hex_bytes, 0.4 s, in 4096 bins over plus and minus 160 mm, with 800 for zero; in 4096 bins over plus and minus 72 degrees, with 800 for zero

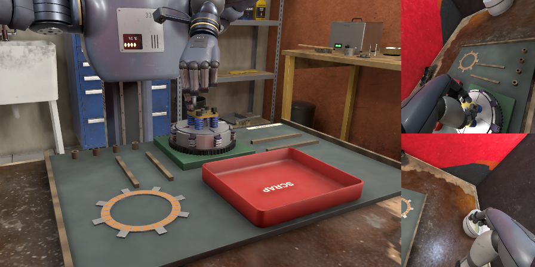R -341 -30 506, 0 100 0, 1 0 -100, 96, tips 15 -12 123, 21 106 124, 4 106 125, -13 107 122, -28 104 102. L -16 156 680, 1 100 1, 17 -1 99, 5, tips 16 -32 124, 16 -62 125, 7 -43 68, -10 -41 61, -22 -40 55. Camera 268, 1 31 95, 100 -2 0

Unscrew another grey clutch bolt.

8008018008008008000008008008008008008008008008008008008008008008008008068038077F9B0AF2380080080080080080080180280E8017FF81D7FE80180D
